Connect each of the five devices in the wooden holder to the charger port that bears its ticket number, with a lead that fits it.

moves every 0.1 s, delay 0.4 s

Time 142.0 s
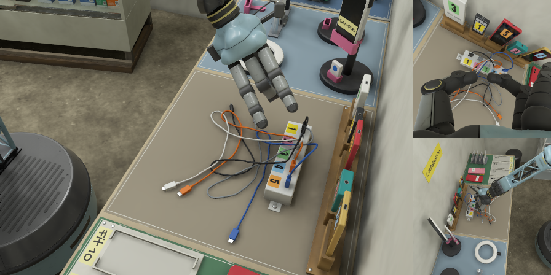C547 R532637409554579472496469405018t500479657i530624658m500520660r470625657e413503453

R485496466497487513500
R486502461496486513500
R487508459495486513500
R488513459495487513500
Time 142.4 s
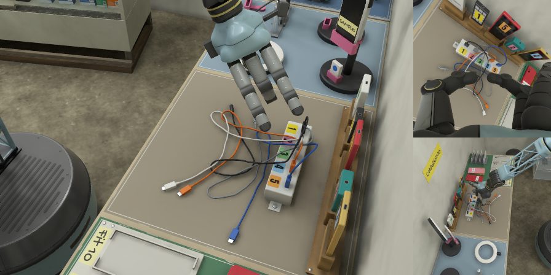C547 R527633400543587477513468406018t500479657i530624658m500520660r470625657e407502437

R488519460495488513500
R489524459495487513500
R491528461494487514500
R492531463494488513500
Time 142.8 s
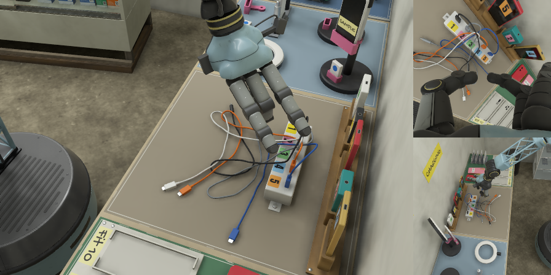C547 R520634384530593478538468413018t500479657i530624658m500520660r470625657e406508422

R493533467493488513500
R494534470493488513500e517536489
R496533474493488513500
R496532478493488513500
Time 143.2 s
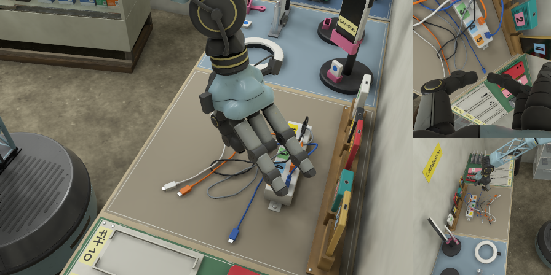C547 R515645367515596476559472425018t500479657i530624658m500520660r470625657e411521413

R497528484493488513500
R498523489493490512500
R499516493494492509500
R500509497496494506500
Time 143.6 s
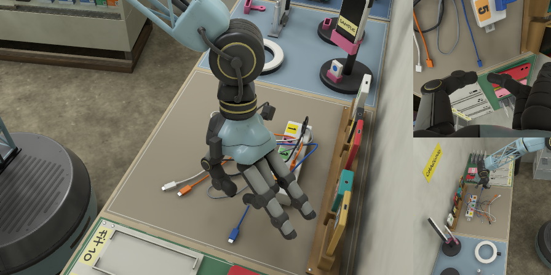C547 R512659354501595469577479439018t500479657i530624658m500520660r470625657e418536409

R500504498498497503500
R500501499499499501500
hold
R500500501
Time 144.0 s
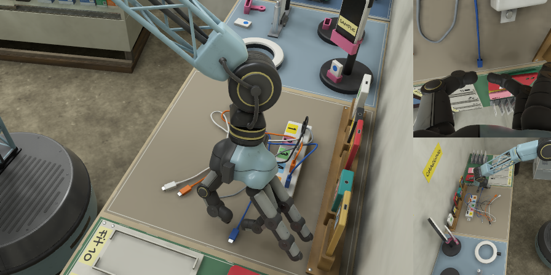C547 R511668350491592461587488452018t500479657i530624658m500520660r470625657e424546411

hold
R500501501
R500503501
R500505501
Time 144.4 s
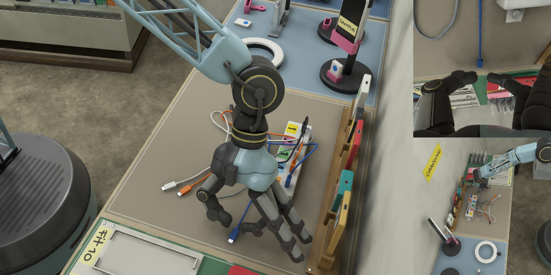C547 R511669349490591460588489454018t500479657i530624658m500520660r470625657e424546412

R499506501
R499505501
R500505502
R500506501
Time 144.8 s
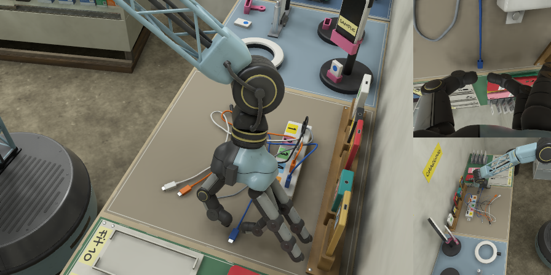C547 R511670350490591460588489454018t500479657i530624658m500520660r470625657e425547412

R500506501
R499505501
R500505501
R500505500
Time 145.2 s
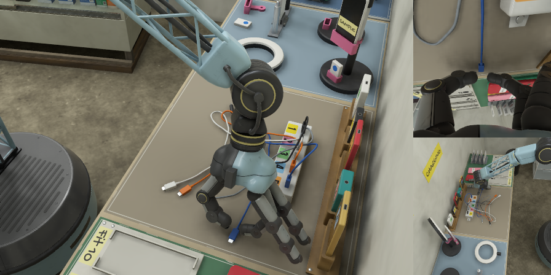C547 R511672351490591460588489454018t500479657i530624658m500520660r470625657e425548412

R500505499
R499505500
R499506500
R500506500
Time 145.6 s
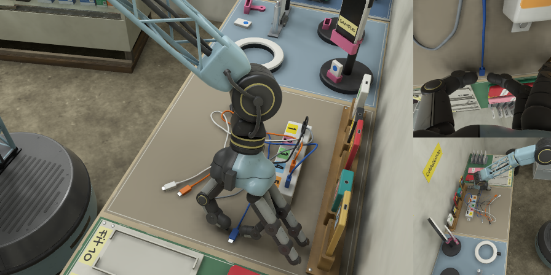C547 R511675351490591460588489454018t500479657i530624658m500520660r470625657e426549412

R500500500t500499501
hold
hold
hold
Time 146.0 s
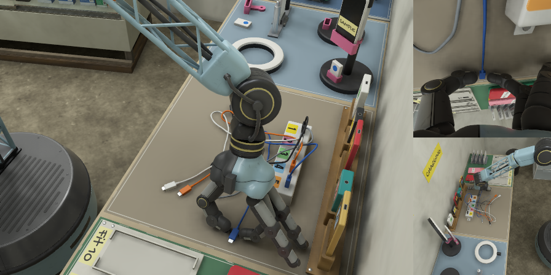C547 R511676351490591460588489454018t500479657i530624658m500520660r470625657e426551412

R500500500t500499501
hold
Rt500501501m500499500
Rt500504500m500495500
Rt500505500
Rm500495500
Rt500503500m500495500
Rt500503500m500495500
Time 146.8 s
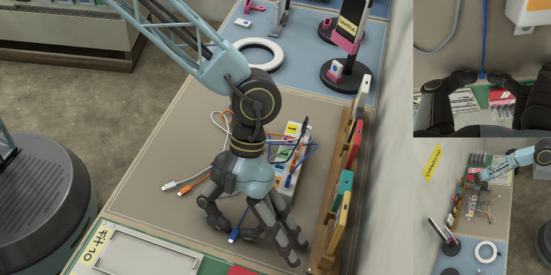C547 R511676351490591460588489454018t500479658i530624658m500520660r470625657e426550412

Rt500503500m500499500
Rt500500499m500497498
Rt500501498i500498502m500495497r500497503
Ri500496503r500495505
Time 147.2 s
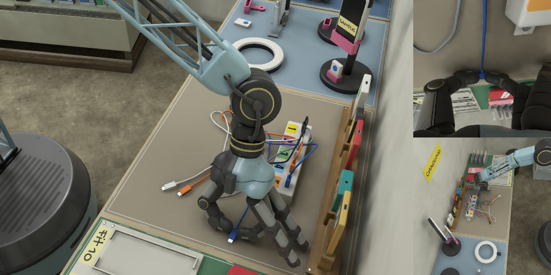C547 R511676351490591460588489454007t500483658i530624658m500514660r470625657e426550412

Rt500503498i500495504m500495498r500494505
Ri500495504m500495498r500494505
Rt500503499i500496503m500496499r500494504
Rt500504499m500495498
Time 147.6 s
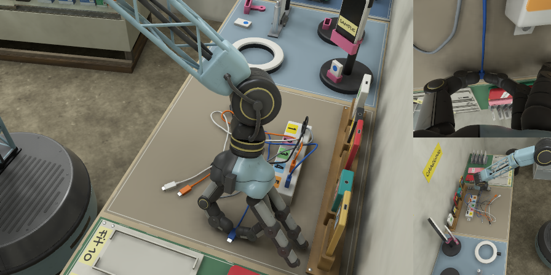C547 R511676351490591460588489454006t500483657i530621660m500512659r470623659e426550412

R500499500t500505498i500500499m500493497
R500497500t500506497i500502498m500492496r500505496
R500493500501501499500t500506497i500503497m500490495
R500488500502503497500t500507497i500505496r500508494
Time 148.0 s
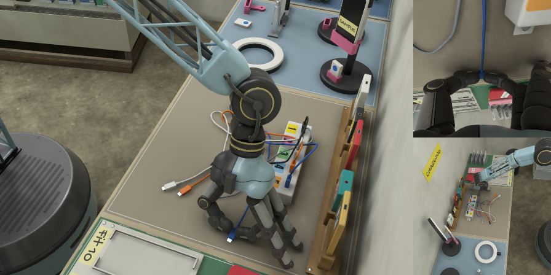C547 R511676351491591460588489454006t500483658i530613666m500512660r470610669e426550412

R502483501503505493500t500507496m500489494
R504480503504507489500t500508496i500504497m500488494r500504497
R506478505505509487500t500509495i500502499m500487493r500502499
R508477505506510486500i500501499m500486493r500501500
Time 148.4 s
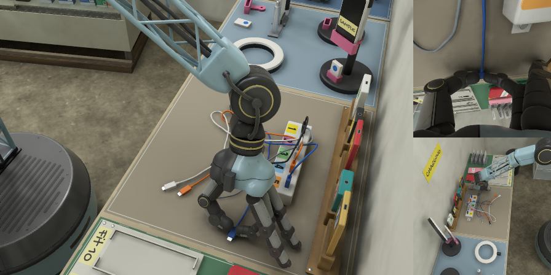C547 R511672351493592462586487451006t500484658i530611668m500512660r470611668e425547412

R511477507507510485500i500500499m500485492r500499500
R514476510507510485500t500510494i500499501m500485491
R516475511506510485500i500494504m500484491r500498501
R518475513506510485500t500511493i500493504m500484490
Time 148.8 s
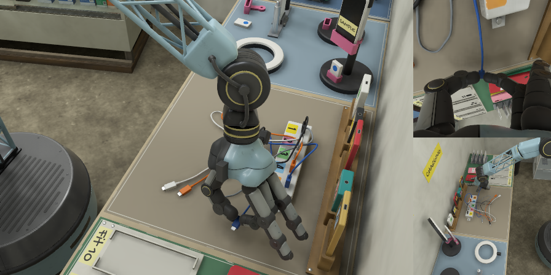C547 R514665353504594467577476441006t500484658i530612668m500512660r470613667e419537410

R520476515506510485500i500497502r500503498
R521475515506510485500
R522477516506510485500t500512493m500482489
R524477516506510485500t500511493i500504497m500483490r500503498e494488503
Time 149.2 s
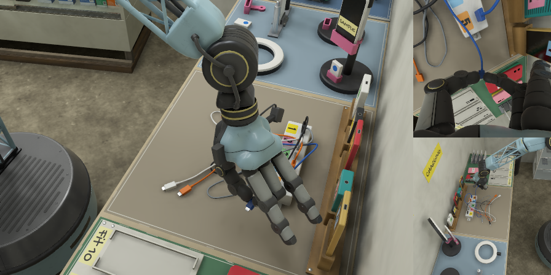C547 R521654357521594473560466428005t500484658i530605672m500512661r470605672e414528410

R525479516506510485500t500512493m500482489
R525479516506510485500t500511493m500484490
R525481518506510485500t500513492m500480488
R525482518506510485500t500515491m500478486
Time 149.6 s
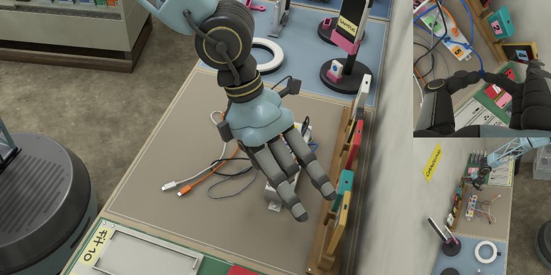C547 R531644364538590476540461417005t500484658i530605672m500512661r470605672e411522412

R525484516506510485500t500516490i500506496m500477485r500503498
R525486516506510485500i500507495m500476484r500504497
R525488516505510485500t500516489
R524490515505510485500t500517489m500475483
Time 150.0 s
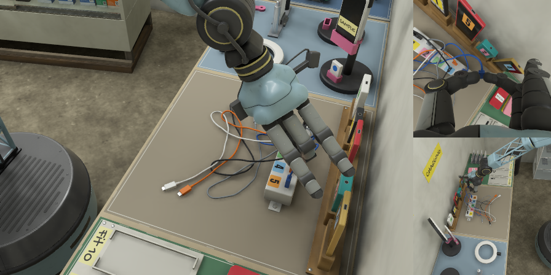C547 R542636371553582477519462409005t500484659i530602674m500512661r470605672e412518418

R523492514505510485500m500474482r500505497
R521494512505510485500t500518488i500507495r500506496
R520496512505510485500m500473482r500506496
R519497510505510485500t500518487m500472481
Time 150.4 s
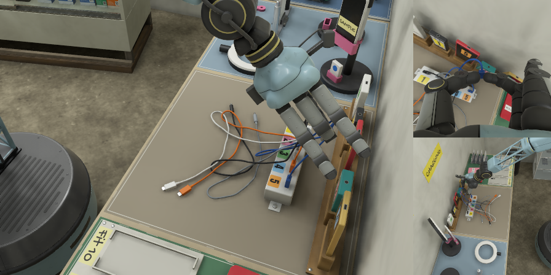C547 R555629378567569473494469405005t500484659i530603673m500512661r470604673e416518428

R517498508505511485500t500519487i500507495m500472480
R514500506505511485500
R512502504505510486500t500520487m500470478
R509502501504509487500
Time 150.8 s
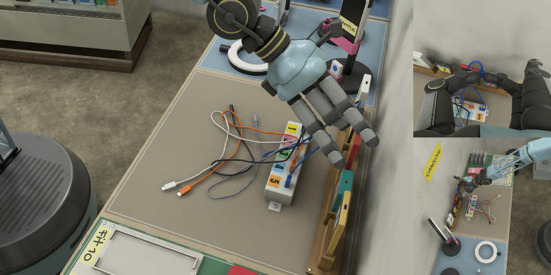C547 R563628382576557469477478405005t500484659i530604673m500512661r470608670e424521441

R506502500503506490500i500505496r500501499
R503501501501504494500t500521485i500505497m500468476
Rt500519487i500504498m500471480r500499500
R500501501500501499500t500516490i500501499m500476484r500499500
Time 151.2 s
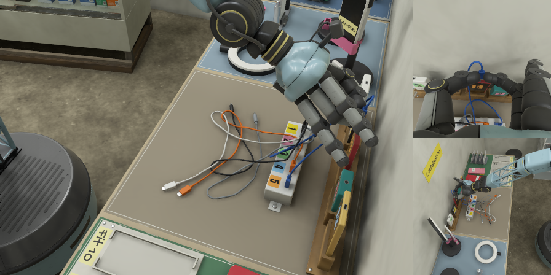C547 R568628384581544461461492408005t500484659i530604673m500512661r470608670e430527453

Rt500513492m500480488
Rt500512492i500498501m500481489r500504497
Ri500497502r500507496
R499502500
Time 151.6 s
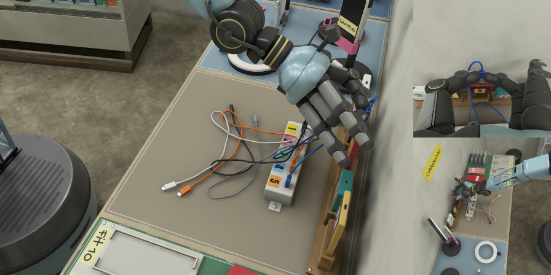C547 R569628384582540459457495410005t500484659i530607671m500512661r470602674e432529455

R499504499501499499500
R498505499i500501499
R498505499501499500500
R498505501501498500500e500502495
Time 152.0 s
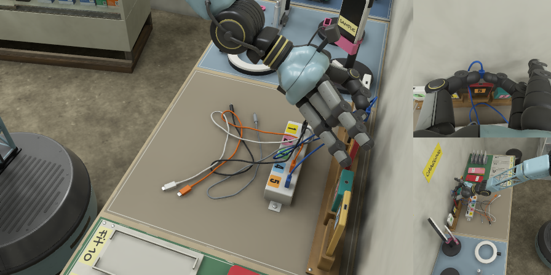C547 R569628384582540459457495410005t500484659i530604673m500512661r470604673e432529456

R498506500i500498501r500501499e500502495
R498506500501499499500
R499505500
R500505500i500497501
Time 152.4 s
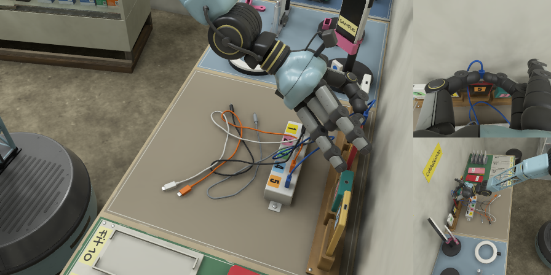C547 R569630384583540461459497409005t500484659i530604672m500512661r470607671e432530453

R501504500
R501503500
R500503500i500496501
R500503500
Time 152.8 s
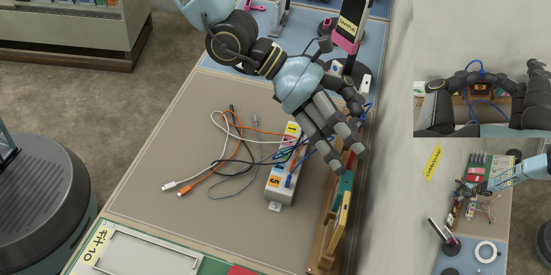C547 R568633384584539462459498409005t500484659i530601674m500512661r470603673e432531451

R500503500i500496502
R500503500
R500504500t500513492m500480487
Rt500515490m500476484
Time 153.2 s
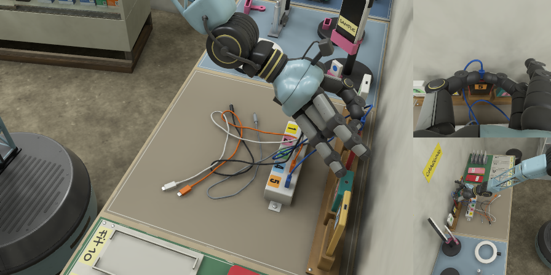C547 R568634384584539462459498409005t500484659i530596675m500512661r470603673e432532451

Rt500517489m500473482
Rt500519487m500471479
Rt500521485m500468476
Rt500523483m500465472
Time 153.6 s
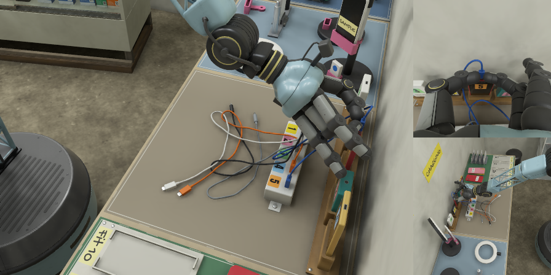C547 R569634384584539462459498409005t500484659i530595676m500512661r470603673e432532451

hold
R499504500
R499505500
R500506500
R500507500500500501500
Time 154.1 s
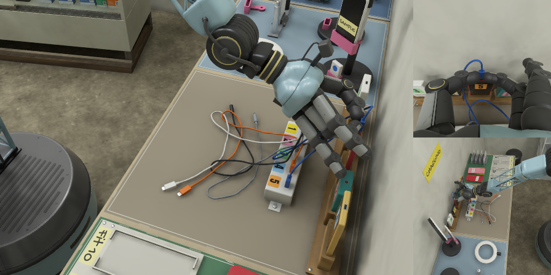C547 R569634384584539462459498409005t500484659i530595676m500512661r470603673e432532451

R499508500
R499508500
R500509500
R500510500
